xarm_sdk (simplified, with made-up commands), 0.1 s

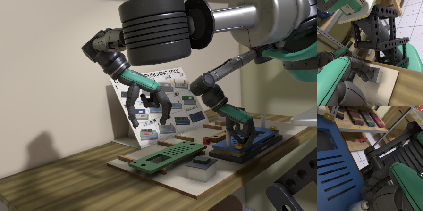R 273 20 866, 0 -1 -100, -82 -57 0, 0, tips 28 51 118, 24 57 125, 6 61 126, -11 43 56, -22 42 51. L 340 328 1003, -1 0 -100, 64 77 0, 53, tips 15 -13 124, 24 -81 125, 6 -81 125, -10 -40 66, -21 -39 60. Base. Camera -220 815 1178, 72 -67 -18, -69 -72 -9
right.set_servo_cartesian([273.2, 20.0, 865.9, 179.9, -0.3, -55.2])
right.set_gripper_position(0)
right.move_thumb(27.9, 50.6, 118.2)
right.move_index(23.7, 56.7, 125.1)
right.move_middle(5.6, 61.4, 125.9)
right.move_ring(-10.5, 43.1, 55.6)
right.move_little(-22.0, 41.9, 50.9)
left.set_servo_cartesian([340.3, 328.0, 1002.9, -179.8, -0.2, 140.0])
left.set_gripper_position(467)
left.move_thumb(15.0, -13.1, 124.4)
left.move_index(23.8, -80.9, 125.3)
left.move_middle(5.8, -80.7, 125.2)
left.move_ring(-9.9, -40.3, 65.8)
left.move_little(-21.5, -38.6, 59.6)
base.move(0.0, 0.0, 0.0)

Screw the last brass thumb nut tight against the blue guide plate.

right.set_servo_cartesian([273.5, 21.0, 865.5, 179.9, -0.3, -55.2])
right.set_gripper_position(3)
right.move_thumb(17.0, 48.6, 120.1)
right.move_index(22.2, 49.0, 122.5)
right.move_middle(5.6, 50.9, 121.6)
right.move_ring(-10.8, 43.4, 55.4)
right.move_little(-21.6, 41.9, 50.9)
left.set_servo_cartesian([340.8, 329.5, 1002.2, -179.7, -0.2, 140.0])
left.move_thumb(15.0, -13.6, 124.3)
left.move_index(23.6, -81.3, 125.3)
left.move_middle(6.2, -80.7, 125.0)
left.move_ring(-9.9, -40.3, 65.4)
left.move_little(-20.9, -38.6, 59.0)
base.move(0.2, -0.2, 0.0)
